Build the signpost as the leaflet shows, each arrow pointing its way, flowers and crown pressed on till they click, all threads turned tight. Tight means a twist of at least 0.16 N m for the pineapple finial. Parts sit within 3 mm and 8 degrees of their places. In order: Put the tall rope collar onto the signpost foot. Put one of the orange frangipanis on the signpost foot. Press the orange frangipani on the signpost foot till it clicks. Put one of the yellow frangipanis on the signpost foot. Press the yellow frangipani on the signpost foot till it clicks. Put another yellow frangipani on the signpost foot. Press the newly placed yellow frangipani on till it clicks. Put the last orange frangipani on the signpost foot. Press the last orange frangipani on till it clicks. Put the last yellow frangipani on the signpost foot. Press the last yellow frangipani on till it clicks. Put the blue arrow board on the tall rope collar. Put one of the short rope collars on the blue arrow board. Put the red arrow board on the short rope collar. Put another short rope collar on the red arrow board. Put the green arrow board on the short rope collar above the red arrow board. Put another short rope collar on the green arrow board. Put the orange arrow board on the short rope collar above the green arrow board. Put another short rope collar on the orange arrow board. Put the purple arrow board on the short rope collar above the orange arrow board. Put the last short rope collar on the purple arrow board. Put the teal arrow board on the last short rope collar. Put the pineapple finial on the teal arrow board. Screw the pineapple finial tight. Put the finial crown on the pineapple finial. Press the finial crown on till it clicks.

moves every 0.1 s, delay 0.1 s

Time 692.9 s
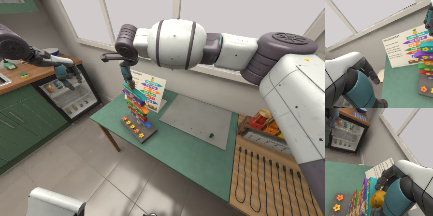C546 R453583383501600500453501588048t521524653i534592655m509594655e575531326 L385579373500600499496499400026t522474653i522410655m509445593e326541248 E512546

R501499501499486502500
hold
hold
hold
R500500500500500500500
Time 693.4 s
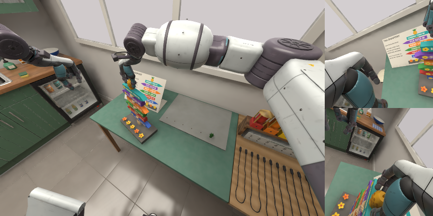C546 R454582383499600499438500578047t521524653i534592655m509592655e580534325 L385579373500600499496499400026t522474653i522410655m509445593e326541248 E512546

hold
R500500500500501500500t501503500i500496500m500496500
R500501500500502500500t501504500i500495500m500494500
R500500500500502500500i500495500
R500500500500502500500t500504501i500495500m500499500
R500500499500502500500t500503500i500495500
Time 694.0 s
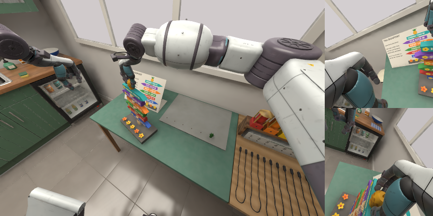C546 R454583383499600499440500580039t521528653i534586655m510588655e580533325 L385579373500600499496499400026t522474653i522410655m509445593e326541248 E512546

R500500499500502500500t500504500i500495500
R500500500500502500500t500505500i500499500
R500500500500502499500t500504499i500497499m499496499
R500500500500503499500t501511498i499494499m499493498
R500500500500503500500t502517496i499490498m499490497
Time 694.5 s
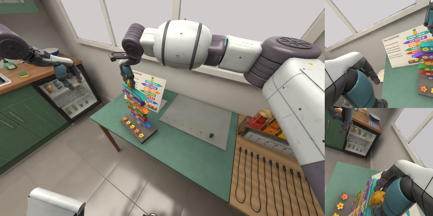C546 R453583383500600499443501582035t521531653i534584655m509588655e579533325 L385579373500600499496499400026t522474653i522410655m509445593e326541248 E512546

R500500500500506500500t502518495i498490497m500490496
R500500500500513500500t503519495i498489497m500489497
R500499500500523500500t503519495e487488502
R500499500501533500500
R499499501501535499500t506519496
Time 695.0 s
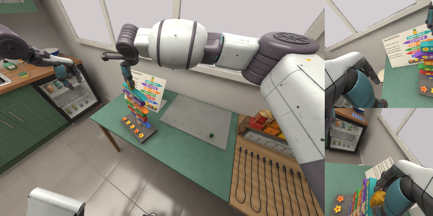C546 R453583383498600499474500597033t517532653i534582655m509588655e574529326 L385578373500600499496499400026t522474653i522410655m509445593e326541248 E512546

R500499501500529499500e474489503
R502499501500518499500
R503499500500508499500t506519495i499494498m499487495
R504500500500503499500
hold
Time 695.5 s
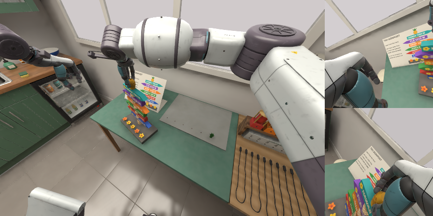C546 R452583383498600499502501600030t522534653i534579654m510589655e567527327 L386579373500600499496499400026t522474653i522410655m509445593e327541248 E512546

R504499500
R504499500500502499500t502516496m498485496
R504499500500509500500
R504499500500517500500
R504499500500521499500
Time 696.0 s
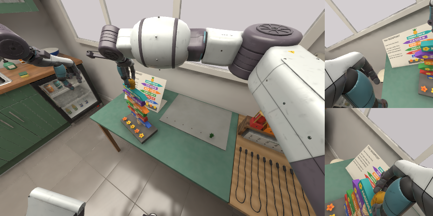C546 R452583383498600500511500599030t521534653i534579654m510590655e565526328 L386579373500600499496499400026t522474653i522410655m509445593e327541248 E512546

R504499500500521499500e479495501
R503499499500514499500e486495501
hold
hold
R505499498
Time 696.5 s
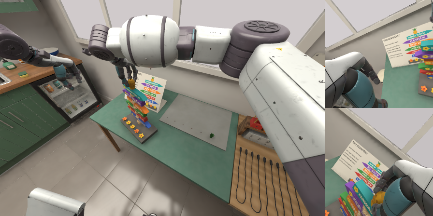C546 R452582383498600500533500594029t522534653i534579654m509589656e557525328 L385579372500600499496499400026t522474653i522410655m509445593e327541247 E512546

Rt502513497i499496499m499488496
Rt501505499i499498500m500495499
R504498498t500499500i500501500m500501500
hold
R504497499t499499500
R506493498t499499500i499499500m500500499
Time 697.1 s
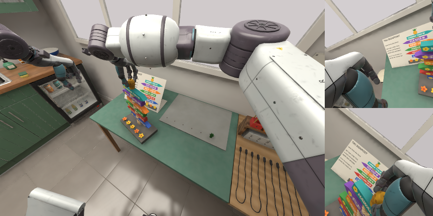C546 R452582383499600500533500594034t522532653i535582654m510591656e557525328 L385579372500600499496499400026t522474653i522410655m509445593e326541248 E512546

R508489497t499498500i499500500m500502500
R511483496t499494500i499505499m500505500
R514478494t499489500i499510499m500507500
R517476494t500489500i499514499m500508499e516486495
R517478496i499509500m500504499e516486495
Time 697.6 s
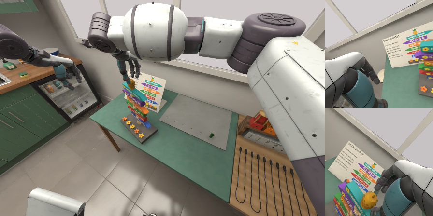C546 R458574382499600501534500594050t521523653i534592654m510597656e561521327 L385578372500600499496499400026t522474653i522410655m509445593e326541248 E512546

R514483498m499501499e513490496
R511491500i500500501m499498500e510496498
R506494501m500498500e506497499
Re502498500
hold
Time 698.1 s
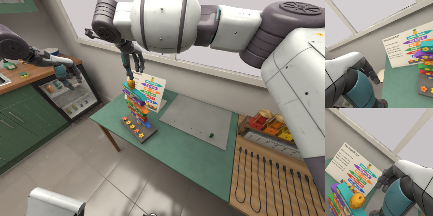C546 R464567381499600500534500594059t521519653i534597655m509598655e567517325 L385579372500600499496499400026t522474653i522410655m509445593e326541248 E512546

hold
hold
Rt500497501i499504501m499496498
Rt500488502i496514502m498479487
Rt500477500i492524500m498462465
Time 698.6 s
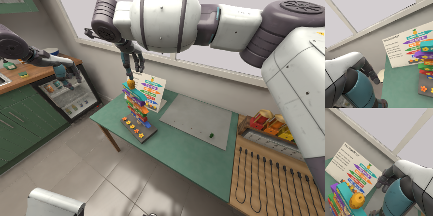C546 R464567381499600500534500594061t521517654i533600656m509595653e567516325 L385578372500600499496499400026t522474653i522410655m509445593e326541248 E512546

Rt500475498i491522498m500466453
Rt500480497i492518496m501480455
hold
Rt500495499
Rm500499496
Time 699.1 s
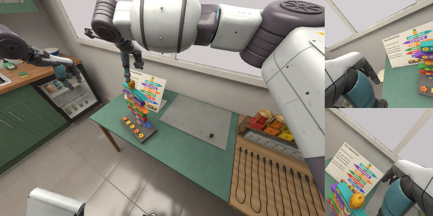C546 R464567381499600500534500594085t521487652i522630653m508555595e567516325 L385578372500600499496499400026t522474653i522410655m509445593e326541248 E512546

R501500500t500506501i500498500
R507503499500500501500t500510501i500495501
R516506497t500511501i500493502
R529512494500500502500t500510500i500491501
R540516491501500503500t500510500i500490501e545511491
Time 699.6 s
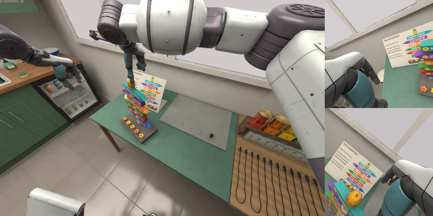C546 R468569380498600500533500594072t522497653i522624654m508554593e572518325 L385578372500600499496499400026t522474653i522410655m509445593e326541248 E512546

R547520490501499504500t500511500i500489500e552513487
R549521489501499504500t500511500i500490500e554516483
R549523488500500504500t500512500i500489500e554519481
R549524489500500504500t500512500i500490500e553519478
R549526490500499503500t500510500i500489500e553521475
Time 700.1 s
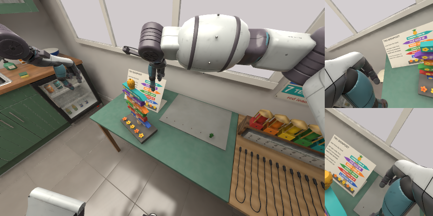C546 R493580375491600503533500594046t522514653i522606655m508554593e599526317 L385579373500600500496500400026t522474653i522410655m509445593e326541248 E512546

R549526490501499503500t500509500i500489500e551520471
R548527489501499504500t500508500i500489500e549520467
R548528489501499504500t500498500i500499500e547521465
R547529489501500504500t500504499i500494499m500500498e545521462
R547531489500500504500t500499500i500497500m500501500e542522460
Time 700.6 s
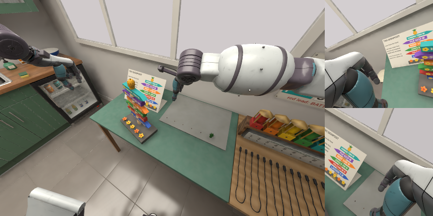C546 R520595369484599505531500595030t522523653i522594655m508554593e626537301 L385578372500600500496500400026t522474653i522410655m509445593e326541248 E512546

R546530490501499504500t500503500i500495500e539520457
R545533490501499504500i500499500m500500501e537520456
R545533490501500504500t501510499i501491499m500500498e533519455
R544533490501500504500t500501500i500499500m500500501e530518454
R544533490501499504500t500502500i500497500m500500501e527515453
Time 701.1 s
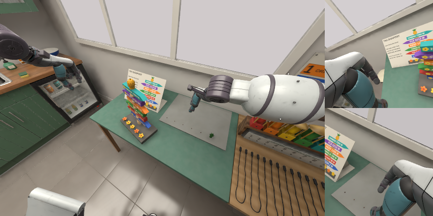C546 R545613363477597507530501595020t522530653i523586654m508554591e647548277 L385578372500600500496500400026t522474653i522410655m509445593e326541248 E512546

R543536490501499504500t499497501i499503501e524514454
R542537491501500504500e520514456
R542537491501500504500e517512458 L500500500
R541537491502500504500e514510460
R540539491502499504500e512509464
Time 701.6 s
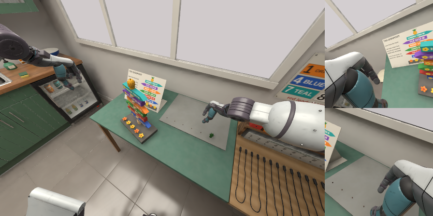C546 R570635358469595509529501596024t521527654i522588655m508554593e661557249 L385579373500600499496499400026t522474653i522410655m509445593e326541248 E512546

R539538491501499504500
R539541491501500504500
R538539493502500505500
R537541492501500504500
R535539492501500504500
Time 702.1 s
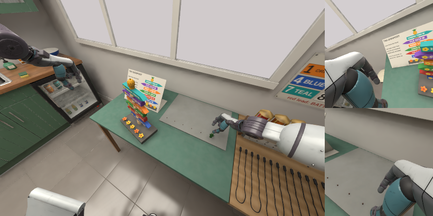C546 R588654354462592510527501596024t521527654i522588655m508554593e664561236 L385578372500600500496500400026t522474653i522410655m509445593e326541248 E512546

R531536493501500503500e501505490
R523528495501500502500
R516519497501500502500
R509511497
hold
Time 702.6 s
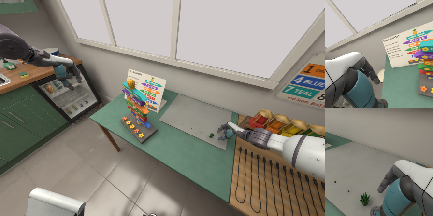C546 R601669351458590511527501596024t521527654i522588655m508554593e664564231 L385578372500600499496499400026t522474653i522410655m509445593e326541248 E512546

hold
hold
hold
hold
R493502503
R485505506
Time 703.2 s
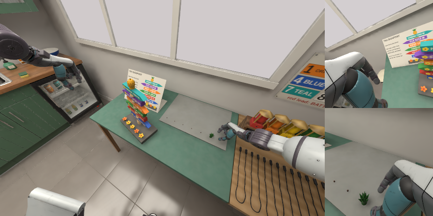C546 R601669351458590511527501596024t521527654i522588655m508554593e664565231 L385578372500600499496499400026t522474653i522410655m509445593e326541248 E512546

R478511508
R476514510
R482516507
R490514504
R496509500
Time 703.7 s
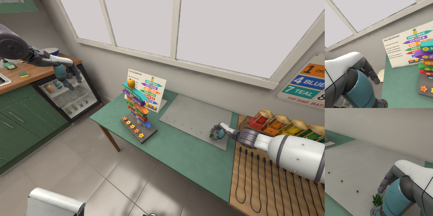C546 R591676355458590511527501596024t521527654i522588655m508554593e661572237 L385579372500600499496499400026t522474653i522410655m509445593e326541248 E512546

hold
R501500500
hold
hold
hold
R501501500t500506500i501495500
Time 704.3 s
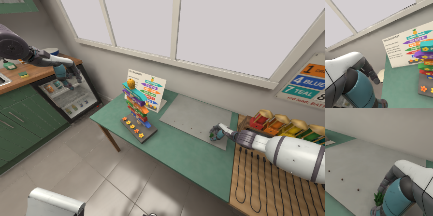C546 R591678355458590511527501596024t521527654i522588655m508554593e661574238 L385578372500600499496499400026t522474653i522410655m509445593e326541248 E512546

R501501499t500507500i501493500
R501502499t500507500i501493500
Rt500506500i501493500
R500502500t500505500i501493500
R500502500t500505500i501493500
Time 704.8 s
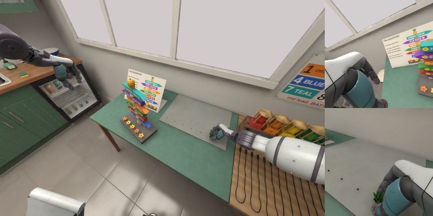C546 R591678355458590511527501596011t522536654i524580655m508554593e661574238 L385578372500600499496499400026t522474653i522410655m509445593e326541248 E512546

R500502500t500505500i501493500
R500502500t500502499i500498499
Rt500506498i500494498m500500498
Rt500510497i501491497m500499496
Rt501512496i502488496
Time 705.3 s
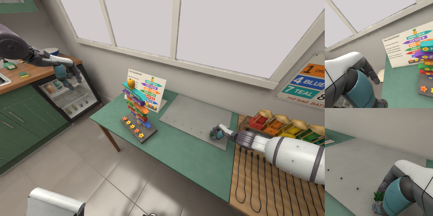C546 R591679355458590511527501596005t522539653i524575655m508554592e660574238 L385578372500600499496499400026t522474653i522410655m509445593e326541248 E512546

Rt501511497m500500496
R500499499t501512497m500500496
R500491499m500500496e502492501
R499482500m500500496
R494469502
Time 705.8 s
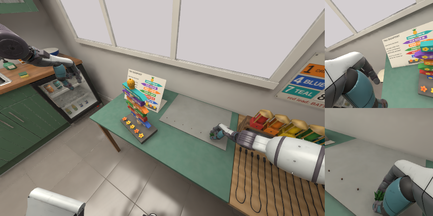C546 R591677354458590511527501596002t521541653i524573654m508554586e661573237 L385578372500600499496499400026t522474653i522410655m509445593e326541248 E512546

R485461503m500500496
R473460506
R463464507t502511497m500500496e497492515
R459466509500501500500e495495521
R458465510m500501498e493497524
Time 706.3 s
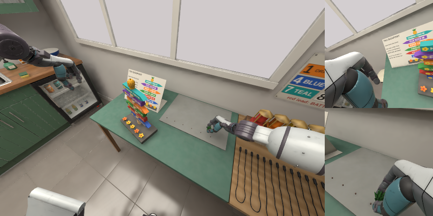C546 R578657358458590512527500596002t521541653i524573654m509554580e662567240 L385578373500600500496500400026t522474653i522410655m509445593e326541248 E512546

R457468508e492499526
R457465509500500500500e491498528
R458466508499501500500e489498530
R458467508e487497532
R457466509e485495534
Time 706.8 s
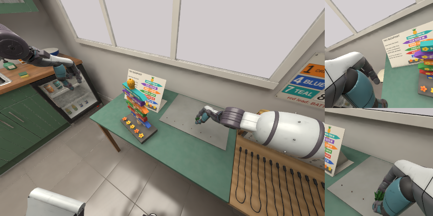C546 R555638362458590512529501596003t521541653i524573654m509555579e657566254 L385578372500600499496499400026t522474653i522410655m509445593e326541248 E512546

R457467509500501500500e483495536
R457466509e481494537
R458467508e479492537
R458466509e477491538
R458466509500501499500e474490539
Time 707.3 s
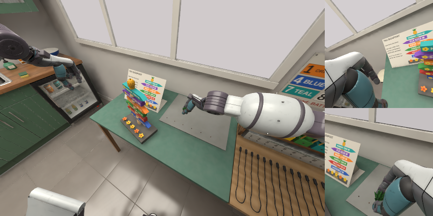C546 R532620367458590512530501595003t521541653i524573654m509555579e648563274 L385578372500600499496499400026t522474653i522410655m509445593e326541248 E512546

R457467509e472489538
R457466509e470486537
R457467508500501500500e469485536
R458467508e467485535
R458466509e465483533
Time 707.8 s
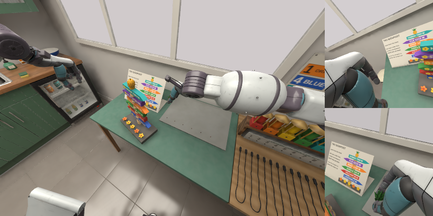C546 R506600372459590513532501595003t521541653i524573654m509555579e629554298 L385579373500600499496499400026t522474653i522410655m509445593e326541248 E512546

R458467509500501500500e464482532
R457465508e462480530
R457467508e461481528
R457465509501501500500e460480525
R458467508e459480523
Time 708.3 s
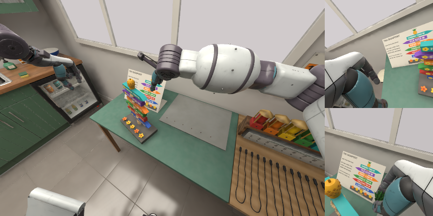C546 R482581376459590513533501594003t521541653i524573654m509555579e608544314 L385579372500600499496499400026t522474653i522410655m509445593e326541248 E512546

R460468508t503511497m500501500e460480520
R463471507e463482516
R472477505501501500500e472485511
R482485504
R493494502
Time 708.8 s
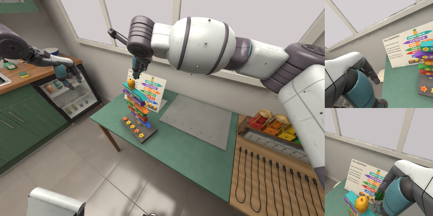C546 R466568380459590514534501594003t522541653i524573654m509556579e592536321 L385579373500600499496499400026t522474653i522410655m509445593e326541248 E512546

hold
R501499500
hold
hold
hold
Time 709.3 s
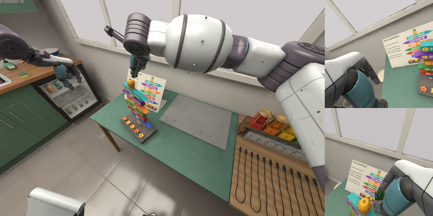C546 R465567380459590515535500594003t522541653i524573654m509556579e590535322 L385578373500600499496499400026t522474653i522410655m509445593e326541248 E512546

hold
R500501501
hold
hold
hold
R492500502500500499500
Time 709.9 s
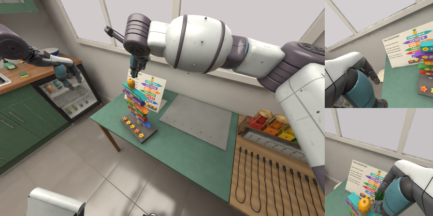C546 R464567380459590515534500594003t522541653i524573654m509556579e590535322 L385579372500600499496499400026t522474653i522410655m509445593e326541248 E512546

R484502505500500497500
R478503508500500496500
R476504509501500496500e473494508
R482507507e480496505
R491510503
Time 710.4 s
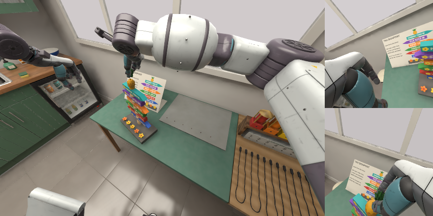C546 R455569383464592515534498594003t522541653i524573654m509556579e578533326 L385579372500600499496499400026t522474653i522410655m509445593e326541248 E512546

R498509501500500500500
R501509499500500500500
R500505500
R499503500
hold
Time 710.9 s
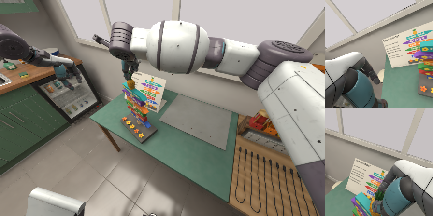C546 R454573384464592515534498594003t523541653i524573654m509556579e577535326 L385578373500600499496499400026t522474653i522410655m509445593e326541248 E512546

hold
Rt501508498i501492498
R500501500t500503499i500497499
R500502500t500499500i500501500
R500502500
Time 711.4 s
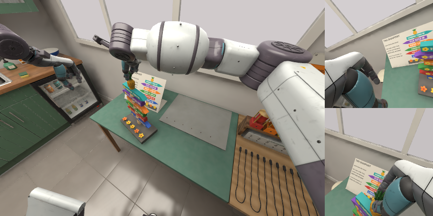C546 R454573384464592515534498594004t522540653i524574655m509556579e577536326 L385579373500600499496499400026t522474653i522410655m509445593e326541248 E512546

Rt500499500i500501500
R500499500
R500498500t501497500i500503500
R500498500t500493500i499508500m500499503
Rt500490500i499511500m500498505
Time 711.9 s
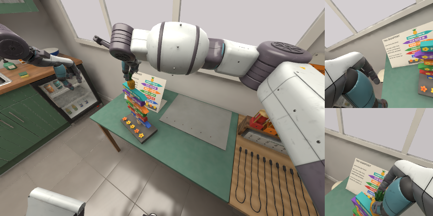C546 R454573384464592515534498594009t522537653i524577655m509556579e577536326 L385579373500600499496499400026t522474653i522410655m509445593e326541248 E512546

R500501500t499489500i498512500m500499509
R500502500m500499509
R500502500i499505500m500500508
Rt500498500m500500503
R500499500m500501503
